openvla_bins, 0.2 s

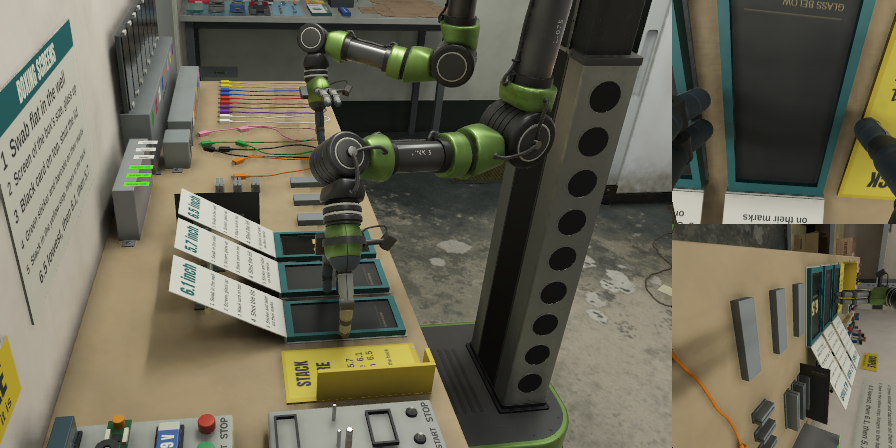R -20 -226 1508, 20 83 -52, 15 -55 -82, 126, tips 0 -86 139, 12 84 140, -12 85 140. L 5 130 1033, -4 87 50, 15 50 -85, 98, tips 0 58 146, 12 -57 147, -12 -57 147. Base. Camera 1463, 5 -87 -50

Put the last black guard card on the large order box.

128 128 128 128 128 128 255 128 128 128 128 128 128 128 128 128 128 124 126 128 128 128 200 128 128 128 128 128 128 128 128 128 128 128 128
